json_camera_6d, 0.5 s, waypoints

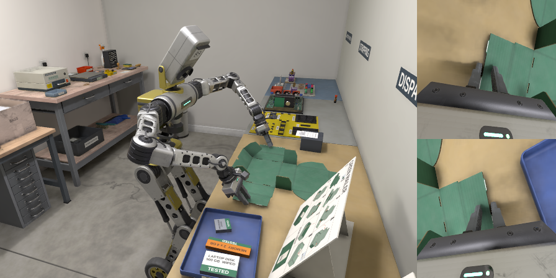R 152 242 1135, 56 74 36, -35 61 -71, 22. L 349 31 1586, 40 92 -1, -36 15 -92, 22. Base. Camera 1538, -2 -91 -42
{"right": {"position": [0.152, 0.242, 1.135], "rotation": [0.750, -0.269, -0.604, -0.351, 0.612, -0.708], "gripper": 0.022}, "left": {"position": [0.349, 0.031, 1.586], "rotation": [0.842, -0.371, -0.392, -0.361, 0.153, -0.920], "gripper": 0.022}, "base": [0.000, 0.000, 0.000]}

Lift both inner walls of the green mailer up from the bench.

{"right": {"position": [0.161, 0.203, 1.140], "rotation": [0.767, -0.305, -0.564, -0.357, 0.528, -0.771], "gripper": 0.022}, "left": {"position": [0.339, 0.011, 1.552], "rotation": [0.825, -0.362, -0.435, -0.362, 0.252, -0.897], "gripper": 0.022}, "base": [0.000, 0.000, 0.000]}
